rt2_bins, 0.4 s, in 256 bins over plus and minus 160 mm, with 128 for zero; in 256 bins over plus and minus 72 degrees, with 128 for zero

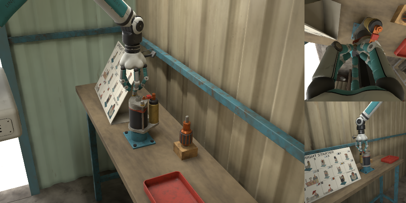R 626 250 225, 0 0 -100, -73 -68 0, 26, tips 0 -21 147, 20 -7 147, 12 17 146, -13 17 147, -20 -7 146. Camera 132 -825 757, 42 78 -45, 88 -47 0

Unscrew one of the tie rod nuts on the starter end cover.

0 128 128 112 128 128 117 223 128 132 128 124 130 128 126 125 128 130 125 128 131 129 128
